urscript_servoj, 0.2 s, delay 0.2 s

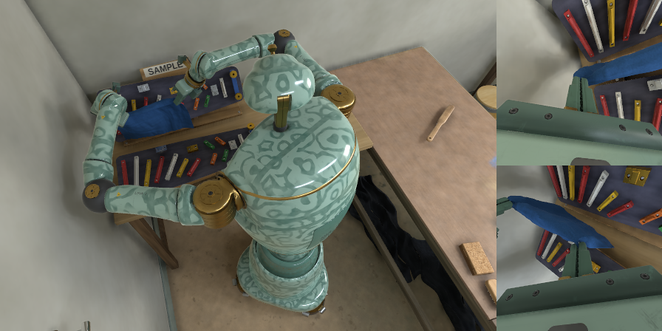R joints 103 20 -87 97 94 -74 93, 556 45 260, 43 44 -79, 26 -90 -36, 2. L joints 95 46 -76 92 85 -90 13, 662 278 259, 62 5 -78, -67 -49 -56, 2. Torso joints 299. Base. Camera -277 399 1120, 43 -34 -84, -68 -73 -5
servoj([1.8014, 0.3452, -1.5179, 1.6985, 1.6344, -1.2851, 1.6231]) # right
rq_move(251) # right
servoj([1.6548, 0.8019, -1.3312, 1.5978, 1.4796, -1.5794, 0.2273]) # left
rq_move(251) # left
set_torso([0.299])
set_base([0.000, 0.000, 0.0000])

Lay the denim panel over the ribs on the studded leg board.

servoj([1.7132, 0.3312, -1.5567, 1.7931, 1.5616, -1.2406, 1.7210]) # right
rq_move(255) # right
servoj([1.5822, 0.9183, -1.3608, 1.7391, 1.5055, -1.5967, 0.2725]) # left
rq_move(255) # left
set_base([0.000, 0.000, 0.0004])
